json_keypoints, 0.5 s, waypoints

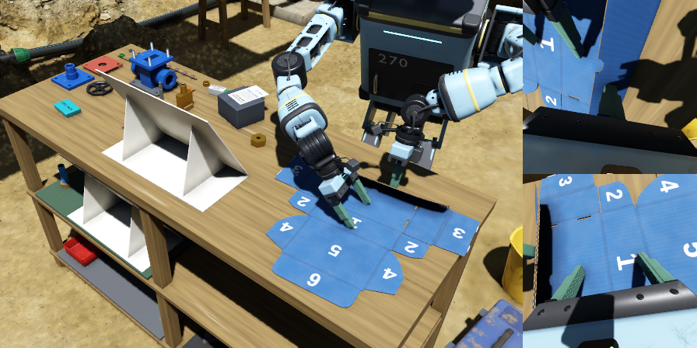R 633 29 18, 6 65 -76, 100 -9 0, 95. L 507 88 45, 26 -2 -97, -96 10 -26, 0. Base. Camera 1609 232 924, -69 -34 -63, -45 89 1
{"right": {"points": [626.2, -49.4, 109.0, 575.6, 33.9, 18.2, 690.6, 23.7, 18.3]}, "left": {"points": [476.4, 91.1, 160.5, 497.9, 89.2, 42.0, 517.1, 87.2, 47.2]}, "base": [0.0, 0.0, 0.000]}

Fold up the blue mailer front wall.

{"right": {"points": [625.6, -47.7, 96.2, 574.0, 33.0, 3.4, 689.6, 24.2, 4.0]}, "left": {"points": [503.2, 97.4, 140.4, 511.7, 97.6, 20.3, 531.4, 95.6, 23.4]}, "base": [0.2, 0.4, 0.000]}
